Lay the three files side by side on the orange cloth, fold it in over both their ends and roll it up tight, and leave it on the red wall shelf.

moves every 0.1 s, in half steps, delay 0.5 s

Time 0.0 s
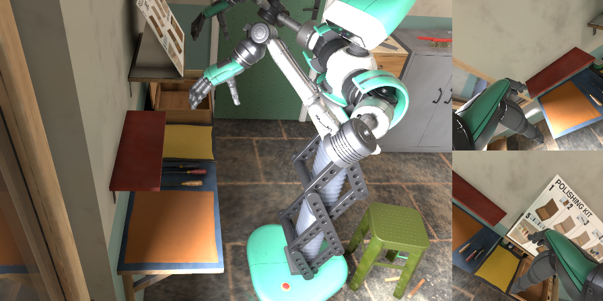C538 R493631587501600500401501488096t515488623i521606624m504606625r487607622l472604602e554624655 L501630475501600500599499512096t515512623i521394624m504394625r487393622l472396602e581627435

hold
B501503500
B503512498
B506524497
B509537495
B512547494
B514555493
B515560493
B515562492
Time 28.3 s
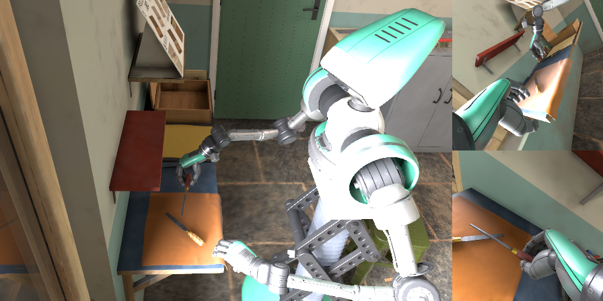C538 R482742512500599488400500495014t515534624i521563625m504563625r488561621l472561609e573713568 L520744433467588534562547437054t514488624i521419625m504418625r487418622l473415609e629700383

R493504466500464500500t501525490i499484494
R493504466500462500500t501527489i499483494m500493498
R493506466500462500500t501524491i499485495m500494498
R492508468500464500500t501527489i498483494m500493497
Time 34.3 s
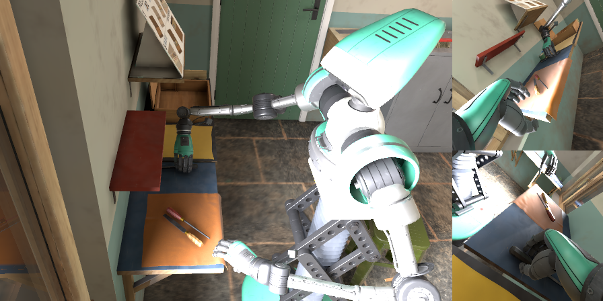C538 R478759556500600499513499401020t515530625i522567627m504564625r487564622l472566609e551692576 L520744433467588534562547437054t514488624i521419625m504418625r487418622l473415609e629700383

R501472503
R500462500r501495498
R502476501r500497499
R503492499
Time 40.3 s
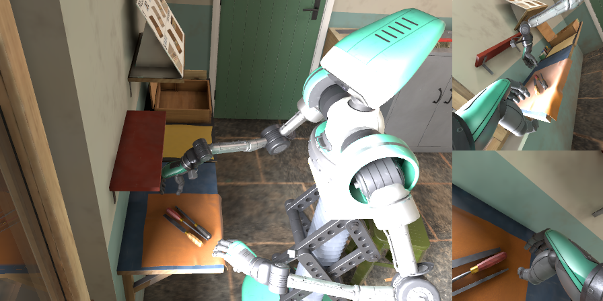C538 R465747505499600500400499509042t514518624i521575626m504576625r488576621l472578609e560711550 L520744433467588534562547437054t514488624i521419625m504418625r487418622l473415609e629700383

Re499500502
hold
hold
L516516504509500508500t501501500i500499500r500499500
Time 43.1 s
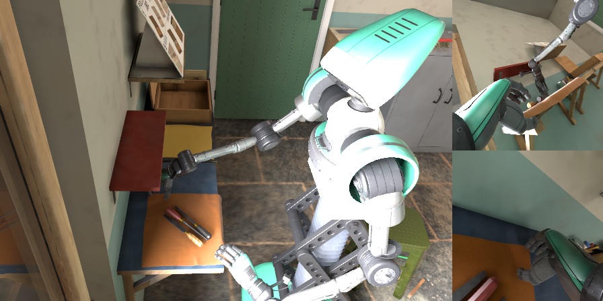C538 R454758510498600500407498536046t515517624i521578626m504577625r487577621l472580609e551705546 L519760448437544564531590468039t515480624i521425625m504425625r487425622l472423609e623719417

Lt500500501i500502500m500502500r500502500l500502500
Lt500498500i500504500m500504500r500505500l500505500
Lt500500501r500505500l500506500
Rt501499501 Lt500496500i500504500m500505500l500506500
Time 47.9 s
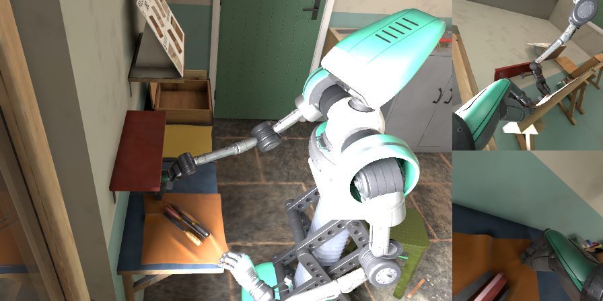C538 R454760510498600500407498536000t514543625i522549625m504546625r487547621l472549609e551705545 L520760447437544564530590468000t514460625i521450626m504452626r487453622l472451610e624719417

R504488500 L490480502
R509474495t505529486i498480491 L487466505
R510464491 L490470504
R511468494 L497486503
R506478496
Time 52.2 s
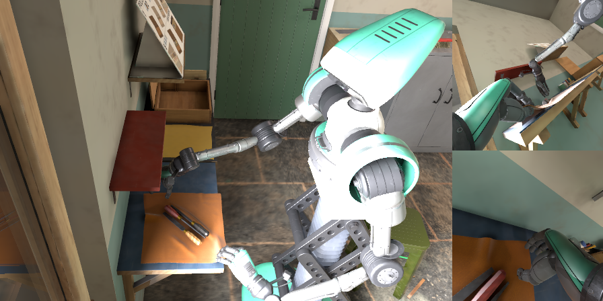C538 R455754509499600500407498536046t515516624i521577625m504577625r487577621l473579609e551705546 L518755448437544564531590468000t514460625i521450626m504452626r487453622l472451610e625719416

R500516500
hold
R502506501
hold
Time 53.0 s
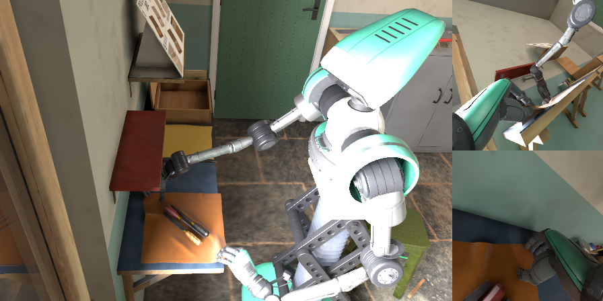C538 R450760510502600499407502536045t515516624i521577625m504576625r487577621l473579609e547702542 L518755448437544564531590468000t514460625i521450626m504452626r487453622l472451610e625719416

Rt500505500i500496500m500496500r500495500l500495500
R504506500i500496500m500495500l500495500
R504508500t501505500i500496500m500495500r500495500l500495500
R504508500t501505500i500496500m500495500r500495500l500495500
R506508501i500496500m500495500l500495500
R506508501t501505500i500496500m500495500r500495500l500495500
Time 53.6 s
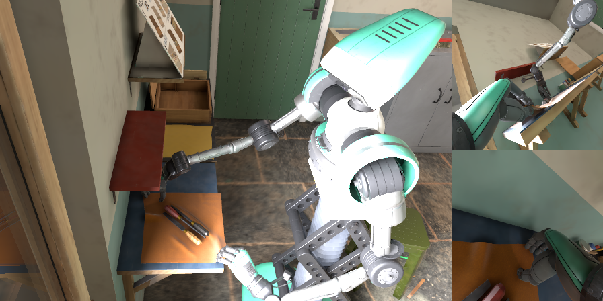C538 R450760510500600500407500536045t515516624i521577625m504577625r487577621l473579609e548702542 L518755448437544564531590468000t514460625i521450626m504452626r487453622l472451610e625719416

R506508501t501505500i500496500m500496500r500496500l500495500
R506508501t500505500i500496500m500496500r500496500l500495500
R506508501t500505500i500496500m500496500r500495500l500495500
R504508500t500505500i500496500m500496500l500495500
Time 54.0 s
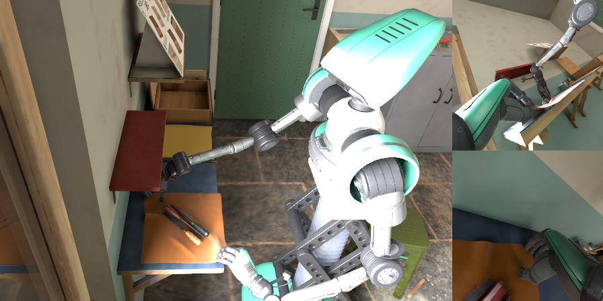C538 R451760509500600500407500536036t514520624i521571625m504571625r487571621l473572609e548703542 L518755448437544564531590468000t514460625i521450626m504452626r487453622l472451610e625719416

R504508500t500505500i500496500m500496500r500495500l500495500
R506508501t500506500i500496500m500496500r500495500l500495500
R506508501t501506500i500495500m500496500r500495500l500495500
R506508501t501506500i500495500m500496500r500495500l500495500
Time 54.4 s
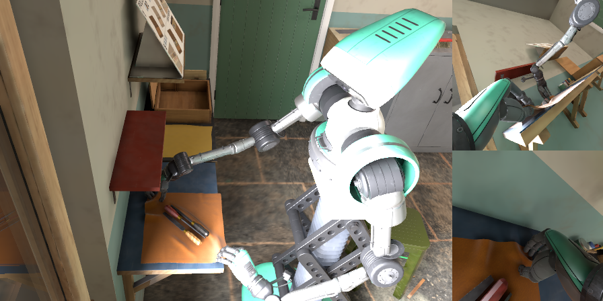C538 R452760509500600500407500536027t515524624i521567625m504565625r487565621l472566609e549704543 L518755448437544564531590468000t514460625i521450626m504452626r487453622l472451610e625719416

R504508500t500506500i500495500m500495500r500495500l500495500
R504508500t500507499i500495500m500495500r500495500l500495500
Rt500507499i500495500m500495500r500495500l500495500
R504506502t500507500i500495500m500495500r500495500l500495500
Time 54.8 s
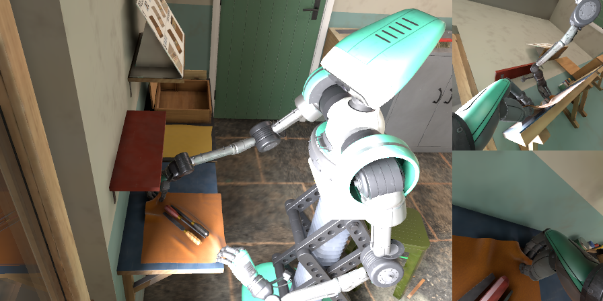C538 R453760509500600499407500536018t514528625i521562625m504560625r487560621l472560609e550704543 L518755448437544564531590468000t514460625i521450626m504452626r487453622l472451610e625719416

R505492498i500495500m500495500r500495500
R509476495t500505500i500494499m500495500
R509466495t500508499i500494498
R509466495t500509499e497496512
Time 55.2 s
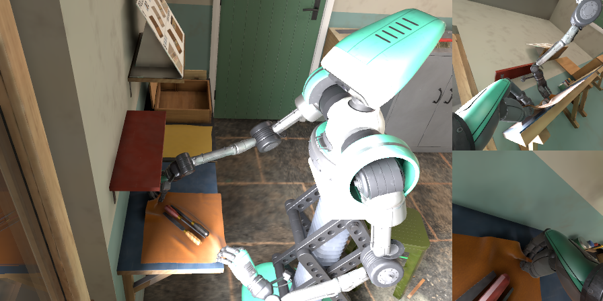C538 R454760508500600500407500536007t515534625i521556625m504555625r487553622l472554609e550705543 L518755448437544564531590468000t514460625i521450626m504452626r487453622l472451610e625719416

R505476498t501511497i500494498
R501488498t503522492i499488496m501494497
Rt504532485i498482492m501490495
Rt504534483i497481491m501490494
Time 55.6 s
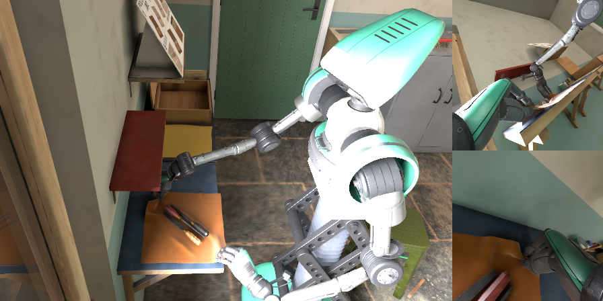C538 R455758508500600500407500536000t515538625i521552626m504549626r487548622l472549609e551705544 L517755448437544564531590468000t514460625i521450626m504452626r487453622l472451610e625719416

hold
hold
hold
hold
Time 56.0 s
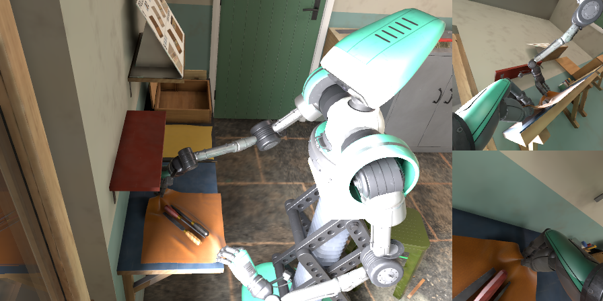C538 R456753507500600500407500536000t515539626i522551626m504549626r487547622l472549609e551705545 L518755448437544564531590468000t514460625i521450626m504452626r487453622l472451610e625719416

R519484480502510505500
R539470460504522510500
R552478448508528512500
R555496447508528512500
R555518447508528512500
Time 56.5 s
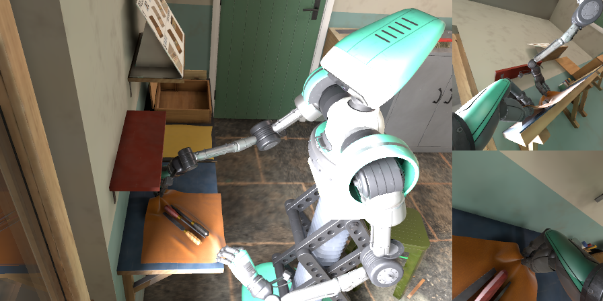C538 R456753507500600500407500536000t515540625i522551626m502548625r487547622l472549609e551705545 L518755448437544564531590468000t514460625i521450626m504452626r487453622l472451610e625719416

R546530454506526511500t504532485
R524522475503516508500t503524489i497487494m502496497r500503500l500503500
R500506496t501512496i498494498m502500499r500504500l500504500
R489496506t501497499i499505499m501509500r500510501l500508500
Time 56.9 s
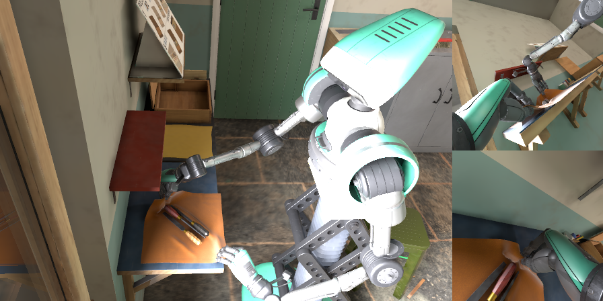C538 R463749499494600504413492549000t515540625i522551626m502548625r487547622l472549609e553707541 L518755448437544564531590468000t514460625i521450626m504452626r487453622l472451610e625719416

R486494507t501500499i500500499m501504500r500504500l500504500
R486498507t500494500i500506499m501509500r500507500l501506500
R486504507t500496500i500503499m500503500r500502500l500503500
R488508508t500491500i500509499m500507500r500508500l501507500
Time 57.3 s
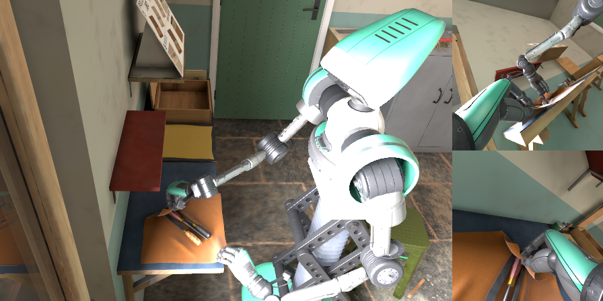C538 R470753492487599509422484561000t514541625i521552626m503549625r487548621l472550609e557709533 L518755448437544564531590468000t514460625i521450626m504452626r487453622l472451610e625719416

R491508505t500490500i500510500m500509500r501508500l500507500
R508506492r500508500l500508500
R526504474i500504501r500506500l500507500
R538502466e506504496
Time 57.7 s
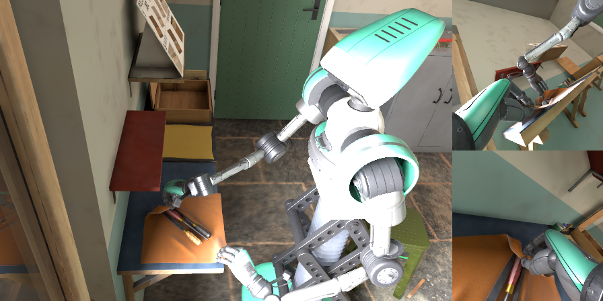C538 R468753493487599509422484561001t515539624i521555625m504555625r487555622l472556609e556708533 L518755448437544564531590468000t514460625i521450626m504452626r487453622l472451610e625719416

R541502465t500496500e500500500
R539502464e502500496
R537502464t500499500e501500492
R537500464t500501500e496498494
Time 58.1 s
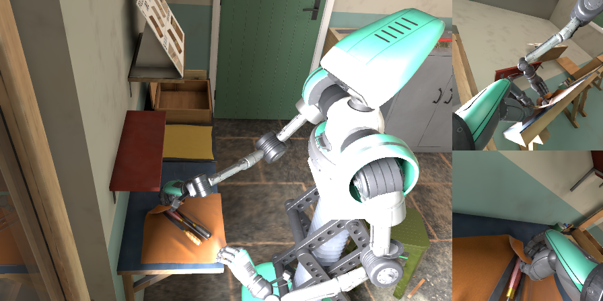C538 R467754493487599509422484561021t515530624i521566625m504565625r488565622l473565609e555708532 L517755448437544564531590468000t514460625i521450626m504452626r487453622l472451610e625719416

R537494468t500498500i500504500m500504500r500503500l500504500e493496497 L499494502499500497500
R534468482501500498500t500496500i500505500m500505500r500505500l500505500e493498506 L493474510489500489500
R525442498499498497500t500497500i500503500m500503500r500503500l500503500e496500516 L484450522479500478500
R511446515495486496500t500497500i500503500m500503500r500503500l500503500e499504539 L474444535472500473500
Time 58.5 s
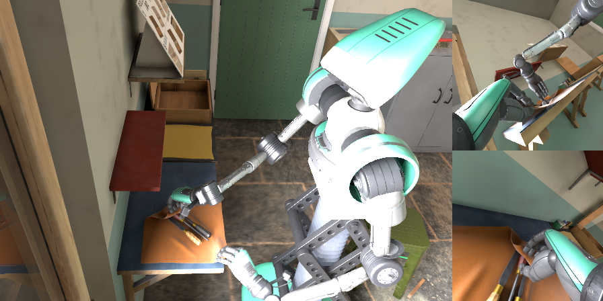C538 R475755485487599509422484561025t515526624i521566626m504566625r487567622l473569609e557709531 L518755448437544564531590468000t514460625i521450626m504452626r487453622l472451610e625719416

R502466527492474494500t500498500r500502500e502506557 L464452543473498471500
R496482531491470492500 L456466547474498474500
R495486528491470492500t500498500i500501500m500501500l500501500 L454476548474498474500e407454376
R495488526490472493500i500501500m500501500r500501500l500501500 L457488540477498477500t505468484e392450391
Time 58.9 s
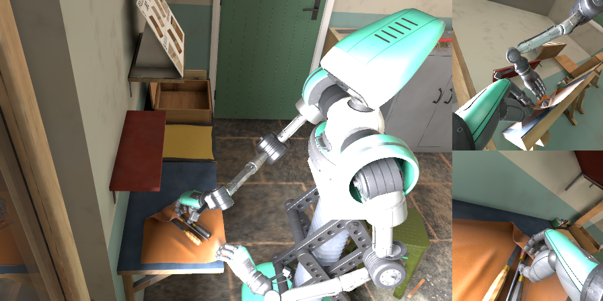C538 R482752480487599510422484561029t515525624i521569626m504569625r487570622l473572609e556708531 L517753448439548563534588466000t514460625i521450626m504452626r487453622l472451610e627718415

R497490523492474494500 L461496531480498481500e416476453
R499490523492478494500i500501500m500501500l500501500 L463500530482498481500
R499490528492476494500 L459508535479498478500
R499492532490470493500t501499500i500501500m500501500r500501500l500501500 L451520538476498475500
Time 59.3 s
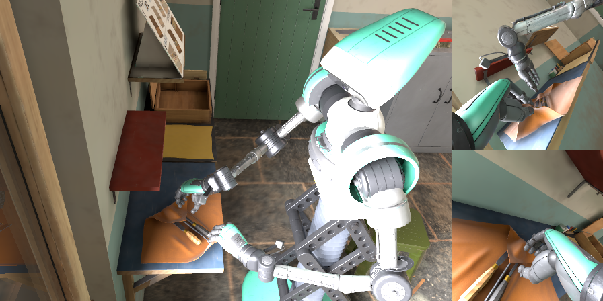C538 R483743485491600502412491547035t515522624i521572626m504572625r487573622l473574609e556709542 L510744458452572549551569449000t514460625i521450626m504452626r487453622l472451610e623713398

R497492533488466493500l500501500 L450532535472496473500
R496494535488466493500t500498500i500501500m500501500r500501500l500502500 L456540527472496473500m501509495
R497494533488468493500l500501500 L471532518480498481500t504474488i498515493m501506496r500498500l500498500
R499494532490468493500i500501500m500501500r500501500l500501500 L485514511t502485495i499508497m501502498l500497500
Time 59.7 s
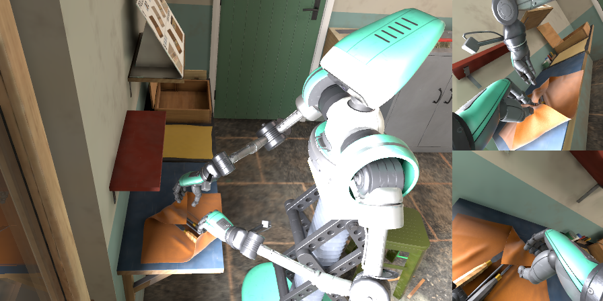C538 R483741489496600494405498531037t514521624i521573626m504573625r487574622l473575609e558709552 L502744464463585537561552440000t514459625i521449626m504452626r487453622l472451610e606709387

R501496533491466492500 L493502506t500502499i499496499m500492500r500493500l500492500
R500498535489466491500t500499500i500501500m500501500r500502500l500501500 L494498504t498503500i496495500m500494500r500497500l499492500
R498500536488468493500m500501500 L493498506t499506500i497494500m500491501r501493500l500495499
R499502534488468493500t500499500i500501500m500501500l500502500 L492500508t500504500i498498499m500496500r500497500l500498500
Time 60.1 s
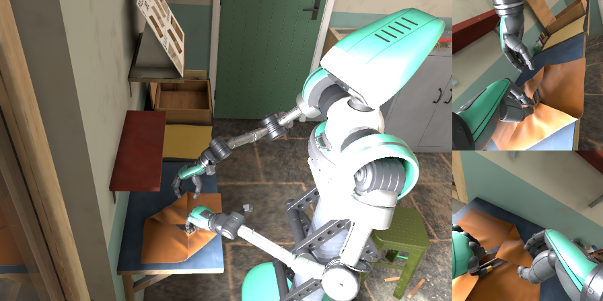C538 R482740496503599485400504507039t515520624i521574626m504574625r487575622l473577609e560707564 L493752470480596520570528434000t514459625i521449626m503452626r487453622l472451610e592715401

R499504534489468491500i500501500m500501500l500501500 L492502508t500507500i499495499m500493500r500493500l500494500
R499502534489468491500t500499500i500502500m500501500r500501500l500501500 L493500506t500502500i500499500m500499500r500497500l501497500
R501502533488466493500i500501500 L491490505t500506500i501494500m500494500r500493500l500493500
R501502533490466493500t500498500i500501500m500501500r500501500l500501500 L488474508t500502500i500498500m500498500r500497500l501497500
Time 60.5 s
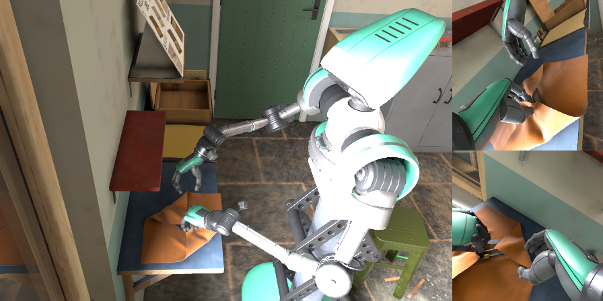C538 R483739503513597479402510482041t515519624i521575626m504575625r487576622l473577609e562704574 L491753472482597518570526433000t515460624i522445626m504447625r487448622l472444609e588716404

R516504535487472505500i500501500m500501500 L485466509t500507500i500493500m500492500r500492500l500492500
R535508536483480519500m500501500r500501500l500502500 L486464507t500501500i500498500m500498500r500498500l500499500
R550510536480484526500t500498500i500502500m500502500r500502500 L488466497499490497500t500506500i500494500m500494500r500493500l500494500
R552508535481486529500 L487466484498474495500t501502500i500499500m500499500r500499500l500499500
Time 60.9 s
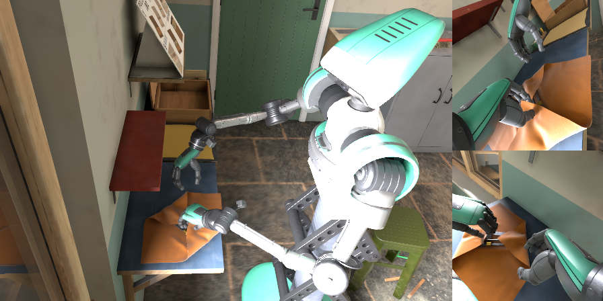C538 R483740510524594475410513459043t515518624i521576626m504576625r487577622l473579609e562700579 L489753473481597518570526433009t515465624i521441625m504441625r487442622l472439609e587716406

R550508536481486529500l500501500 L486474472499464493500t501507500i500493500m500494500r500493500l500493500
R548508536482484527500t500499500i500501500m500501500r500501500l500502500 L482482466499464491500t500502500i500499500m500499500r500499500l500499500
R546510535480484526500t500498500i500501500m500501500r500502500 L479488463499464491500t500506500i500494500m500494500r500494500l500494500
R545510537480484526500m500501500 L476492464499464493500t500502500i500499500m500498500r500499500l500499500
